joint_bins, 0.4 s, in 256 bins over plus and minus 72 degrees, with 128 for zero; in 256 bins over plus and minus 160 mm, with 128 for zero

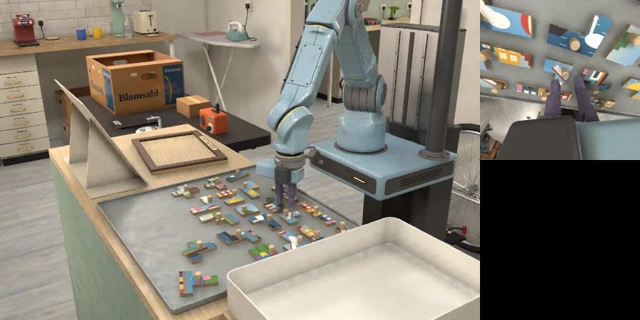R joints -33 41 -5 99 -7 46 -14, 524 261 915, 0 0 -100, 45 -89 0, 20. Torso joints 542. Base. Camera 1134 1109 1417, -46 -81 -36, -86 50 -2

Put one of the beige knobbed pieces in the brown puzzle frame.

129 131 129 129 129 124 128 69 128 128 128 128
